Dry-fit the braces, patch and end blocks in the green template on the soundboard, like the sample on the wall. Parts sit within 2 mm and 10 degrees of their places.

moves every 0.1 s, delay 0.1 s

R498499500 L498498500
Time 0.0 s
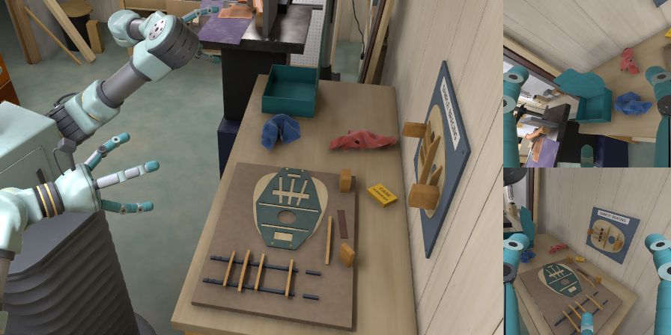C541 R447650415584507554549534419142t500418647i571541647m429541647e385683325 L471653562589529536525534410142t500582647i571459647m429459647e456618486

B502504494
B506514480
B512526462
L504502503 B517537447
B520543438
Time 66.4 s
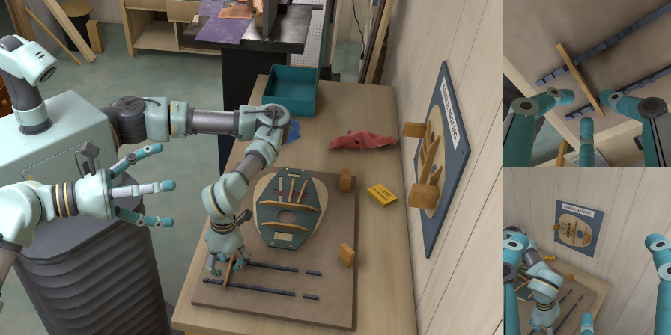C541 R459650404596507529525534409142t500418647i571541647m429541647e375682335 L483749435500600500598500480036t500526646i522487646m478487646e513683498

L500500501
hold
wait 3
L498503501t500495500i496502500m503502500
L498508502
L498512502500501500500t500495500i496502500
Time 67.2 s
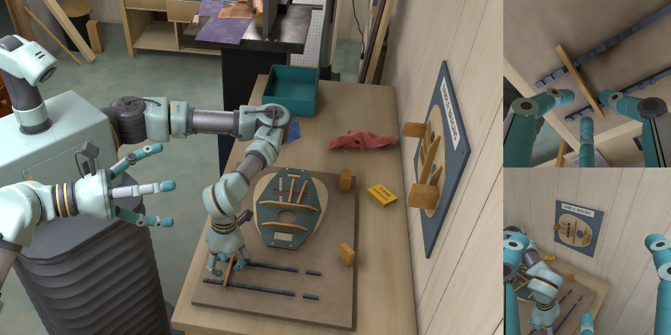C541 R459650404596507529525534409142t500418647i571541647m429541647e375682335 L483750436500600500598500480032t500523647i521488646m479487646e513683499

L498512501t500495500i496502500m503502500
Lt500495500i496502500m503502500
L499504500t500495500i496503500m503502500
Lt500495500i496503500m503502500
Lt500495500i496503500m503502500
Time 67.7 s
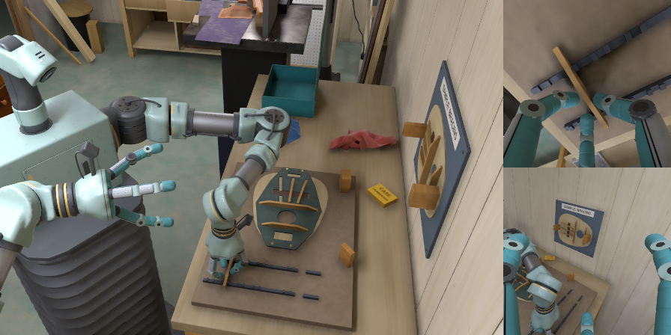C541 R459650404596507529525534409142t500418647i571541647m429541647e375682335 L483754436500600500598500480019t500516646i515491647m483490646e512685499

Lt500495500i496502500m503502500
Lt500497500i495503500m504502500
Lt500501500i500500499
L498498500i501500499m504503500
L498493500m504503500
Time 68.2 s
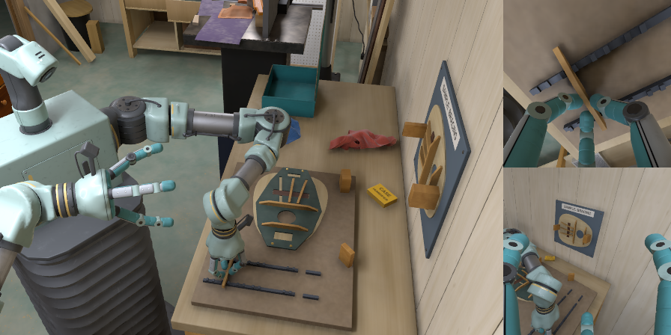C541 R459650404596507529525534409142t500418647i571541647m429541647e375682335 L483754436500600500598500480012t500514647i512492647m487492647e512685499

L499488502i501500500m504503500
L503485509m504503500
L509485520500499500500t500496498i498502499m502502498
L515487533500498499500t500492497i494504497m505504496
L520488544t500489495i490506495m508506494
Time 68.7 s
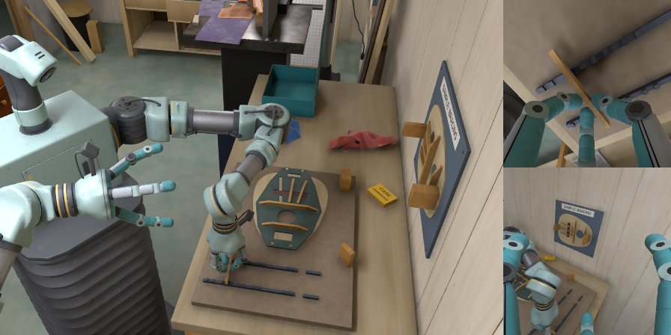C541 R459650404596507529525534409142t500418647i571541647m429541647e375682335 L485750439500600500598500480010t500514647i512492646m491494646e512683505

L524490553500497498500
L527491558500497498500i495506497m506507496
L528493561500497498500t500490495i497505498
L529494562500497498500m505507496
L529496562500496498500m504508496
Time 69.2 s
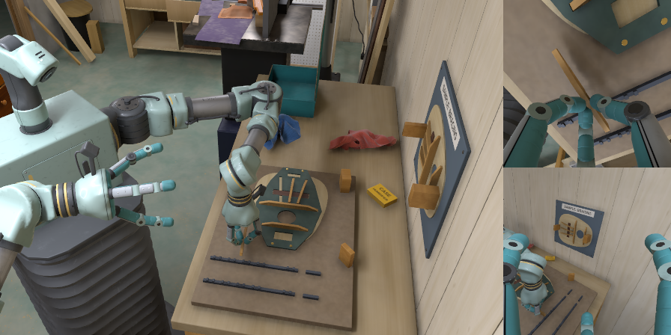C541 R459650404596507529525534409142t500418647i571541647m429541647e375682335 L497746463502600499599498484004t500512647i508494644m494494645e505679532

L529497562500496497500
L529498562500496497500i498506498
L529498563500496497500
L529499563500496498500
L529501562500496498500m503508497
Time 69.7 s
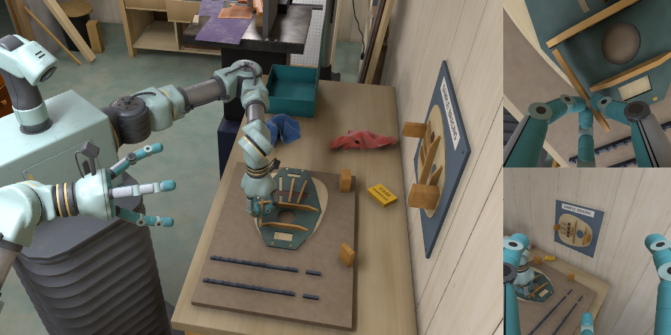C541 R459650404596507529525534409142t500418647i571541647m429541647e375682335 L508746485505600499599495489004t500513647i508494644m494495645e490677556

Re499501500 L527502560501497498500e465500534
L525503555501497498500
L521504547500498498500
L517505539
L512506528i499506498m502509497
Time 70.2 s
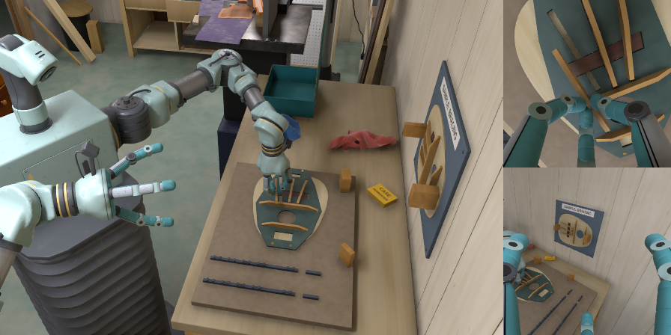C541 R459650404596507529525534409142t500418647i571541647m429541647e375682335 L519747507507600499600493493004t500513647i508494644m494495645e478677568

L507507517
L503505508
hold
L499500501
Li500506499
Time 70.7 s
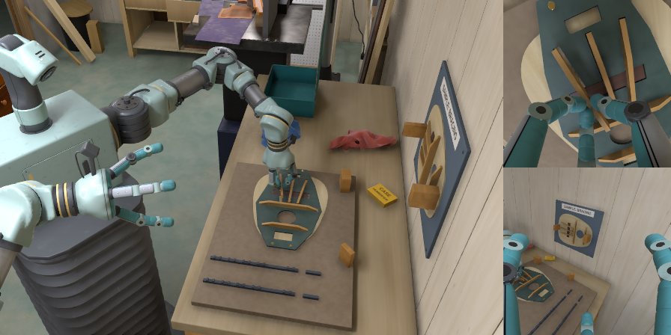C541 R459650404596507529525534409142t500418647i571541647m429541647e375682335 L522750513508600499599492494004t500513647i508495644m494495645e476677569

hold
hold
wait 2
L498498499
hold
hold
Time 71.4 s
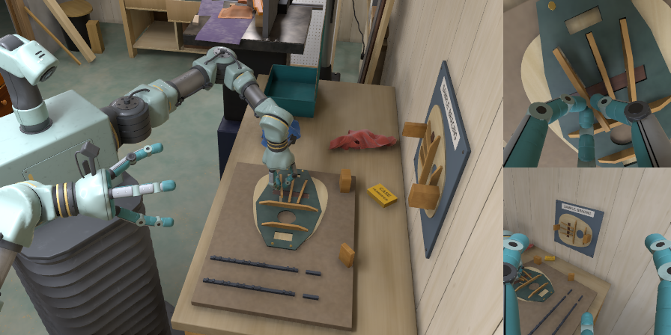C541 R459650404596507529525534409142t500418647i571541647m429541647e375682335 L522750513508600499599492494004t500513647i508495645m494495645e476677569

hold
L499500499503500500500
L499502498506501501500
L498503498509502502500
L498504498509502503500t500488494i501506499m502508497
L498505499507502502500
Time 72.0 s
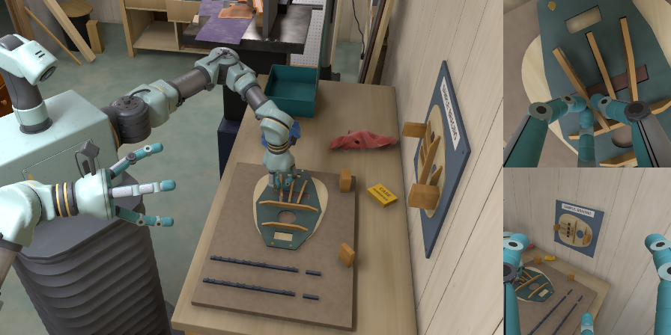C541 R459650404596507529525534409142t500418647i571541647m429541647e375682335 L522751513506600505599494492004t500513647i508495645m494495645e480677566

L499506500
L499505501
L499503500
L499502500
L498503500
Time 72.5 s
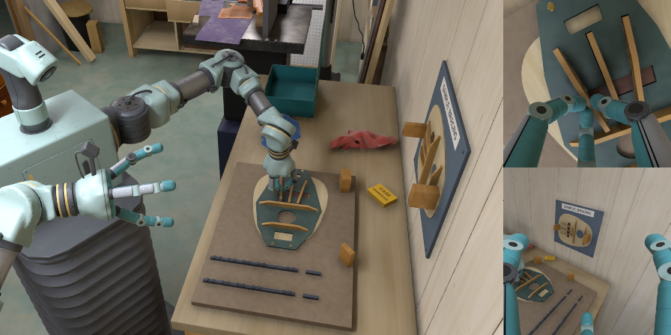C541 R459650404596507529525534409142t500418647i571541647m429541647e375682335 L522754513505599510599496490004t500513647i508495645m494495645e482677564

hold
L498502500
L499500500
hold
hold
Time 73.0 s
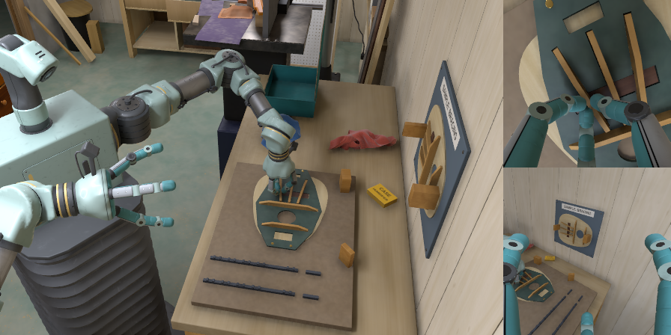C541 R459650404596507529525534409142t500418647i571541647m429541647e375682335 L522755513505599510599496490004t500513647i508495645m494495645e482677564

Lt500491496i500504499m502505498
Lt500497499i500502500m500502500
Lt500501500i501500500m499500500
Lt500502500i502499500m498499500
L498497500t500503499i503498500m497498500
L498496500t500504499i505498500m496498500
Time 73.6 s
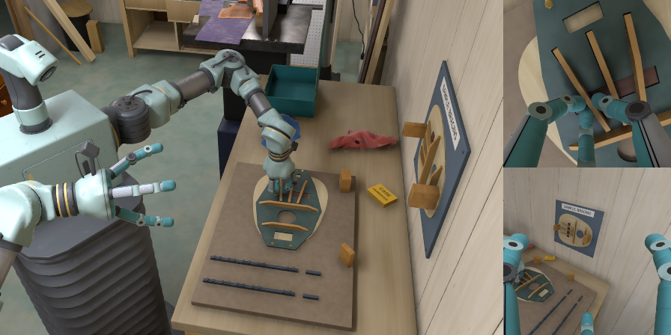C541 R459650404596507529525534409142t500418647i571541647m429541647e375682335 L522755513505599510599496490009t500516647i509494645m492494645e482677564

L499493500t500509499i510495501m489494501
L499490500t500507500m489495501
L499486500i507496501
L498485500i504498501m495498501
L498488500
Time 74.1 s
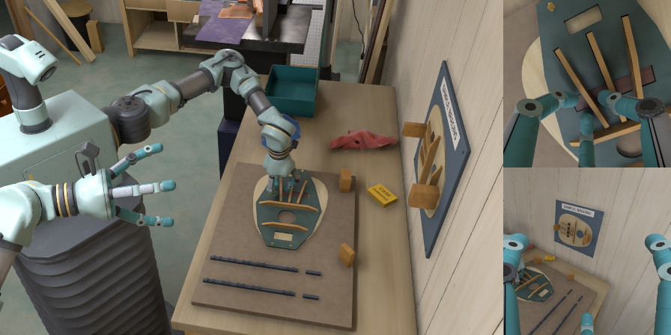C541 R459650404596507529525534409142t500418647i571541647m429541647e375682335 L522752513505599510599496490029t500524647i519489646m481489646e482676565

hold
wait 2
L499498500
hold
L501496500t500508500i508496500m492496500
L504491500t500517500i515491500m485492500
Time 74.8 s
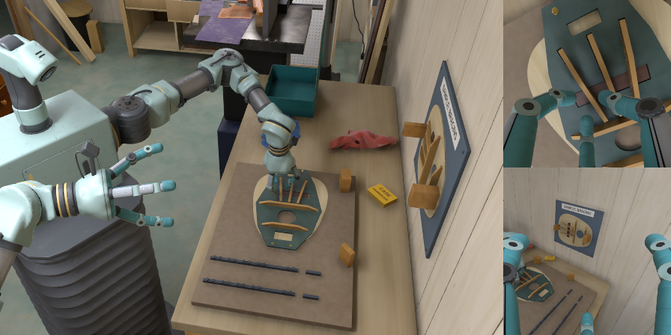C541 R459650404596507529525534409142t500418647i571541647m429541647e375682335 L522750513505599510599496490031t500524647i520488646m480488647e481676565

L510485500501500500500t500519500i517490500m483491500
L517480500503500500500t500513500m488493500
L527475501505500500500
L537472501507499500500
L547469501510499500500
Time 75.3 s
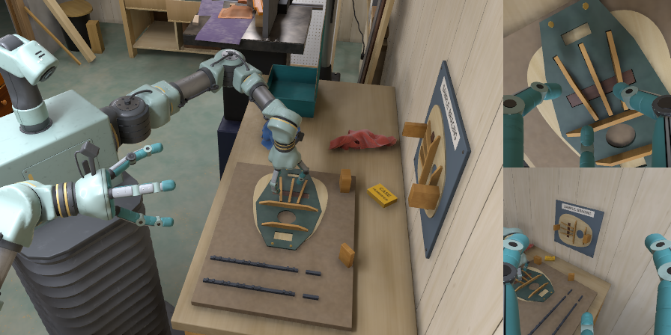C541 R459650404596507529525534409142t500418647i571541647m429541647e375682335 L528744513505599513599496490071t500544647i538478646m463479647e486676561

L555469501512499500500
L560471501514499500500
L562473502515499500500
Re500500500 L562476502515499500500e538495442
L560479502514499500500e534489438
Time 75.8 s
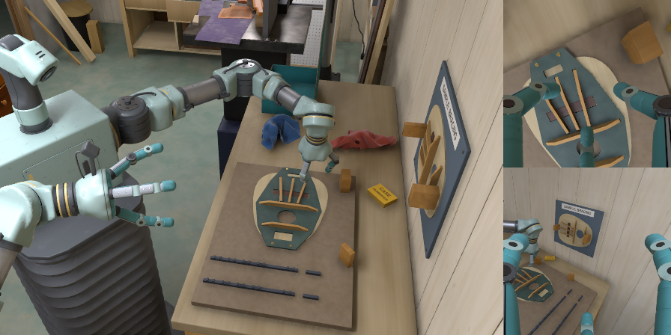C541 R459650404596507529525534409142t500418647i571541647m429541647e375682335 L552733514504595529600498491072t500544647i538478646m462478647e500677544

L553484502512500500500e529485441
L544491503509500499500e521486450
L530499504
L517506505
L507508505
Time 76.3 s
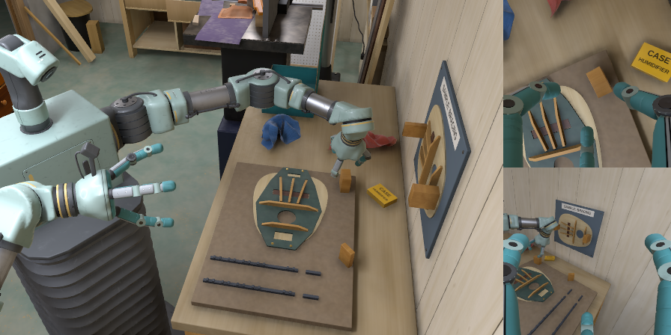C541 R459650404596507529525534409142t500418647i571541647m429541647e375682335 L571730515503591542600500492072t500544647i538478646m462478647e508673526

hold
hold
hold
hold
L498512502t500495500i497502500m504502500
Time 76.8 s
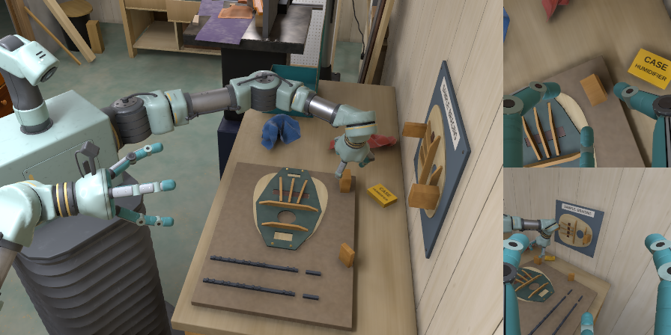C541 R459650404596507529525534409142t500418647i571541647m429541647e375682335 L572732516504591542600499491072t500544647i538478646m462478647e508673526

L498526505500501501500i496502500
L498536507t500495500i496502500m504503500
L499537508t500494500i496502500m505503500
L499533507t500494500i496502500m505503500
L498527506t500494500i496502500m505503500
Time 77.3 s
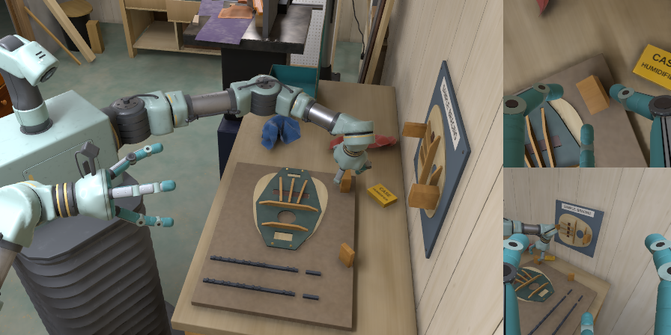C541 R459650404596507529525534409142t500418647i571541647m429541647e375682335 L572743518503591542600501491060t500537647i534480646m467481647e508679526

L498517504t500494500i496502500m505503500
Lt500494500i496502500m505503500
Lt500494500i496502500m505503500
L498499501t500494500i496502500m505503500
Lt500494500i496503500m505503500
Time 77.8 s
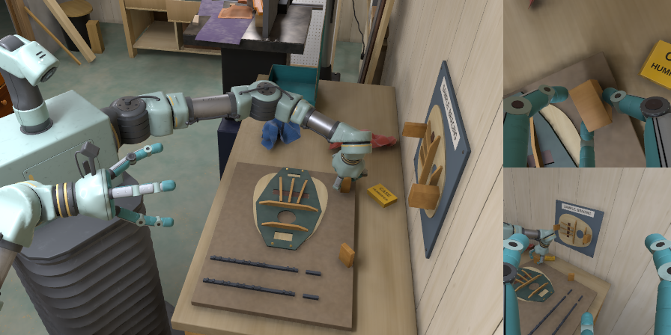C541 R459650404596507529525534409142t500418647i571541647m429541647e375682335 L572749519504591542600500491044t500528647i528483646m475486647e508681526

Lt500499500m501500500
Li496503500
Lt500500499i496503500
Li496503500
L498497500i496503500
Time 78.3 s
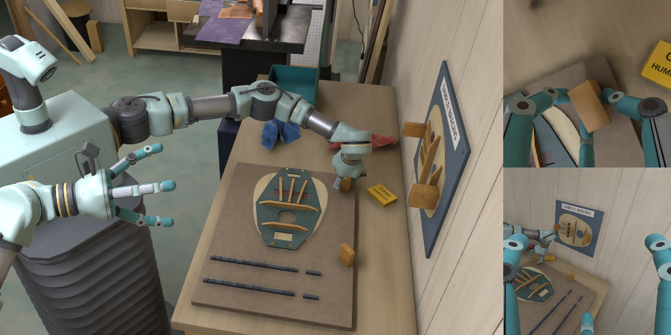C541 R459650404596507529525534409142t500418647i571541647m429541647e375682335 L572749519504591542600500491040t500528647i524485647m476486647e508681526

L498492500i495504500
L497487498
L489483491499505501500t500497499i498502499m503503499
L480483482497510502500t500492497i494504496m509506496
L472484474495518503500t500488496i489507494m514509494
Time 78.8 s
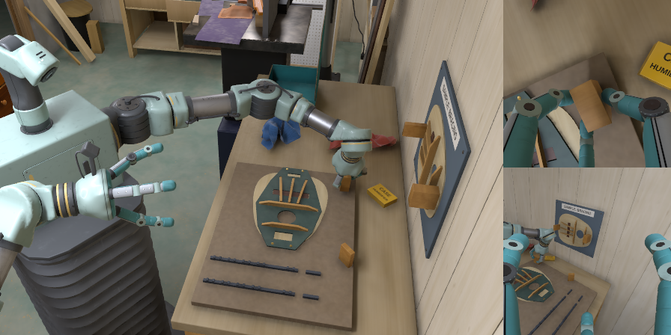C541 R459650404596507529525534409142t500418647i571541647m429541647e375682335 L571746518504591541599501488037t500528647i520487647m477486647e507679529

L467487470493525504500t500487495i489508494
L464489467492532504500t500486495i492509496m507507497
L462491466491536504500i496509497m502507498
L461493465491539503500t500487496i498509498m501508499
L460494466492540502500i498510498
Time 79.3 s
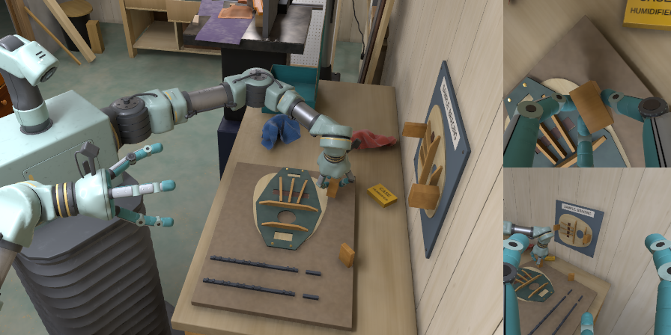C541 R459650404596507529525534409142t500418647i571541647m429541647e375682335 L558742505513595529587503452027t500527647i514488644m485488644e501677540

L461495466493541500500t500487495i499510498m501509498
L461496466494541498500
L462497466495542497500
L462498465496542495500i500510497m499509498
L461499465497541494500
